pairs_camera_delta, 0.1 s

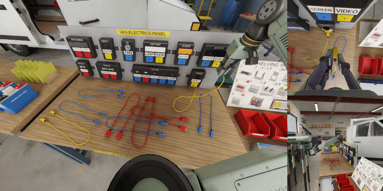R 383 -121 507, 2 48 88, 100 7 -6, 13. Base. Head 8 46. Camera 531, 0 -70 -72

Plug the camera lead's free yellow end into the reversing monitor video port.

position x=+24 y=-12 z=+25 rotation rx=+0.1 ry=+2.2 rz=+1.6 grip=-13 | base forward=+0 left=+0 turn_left=+0.0
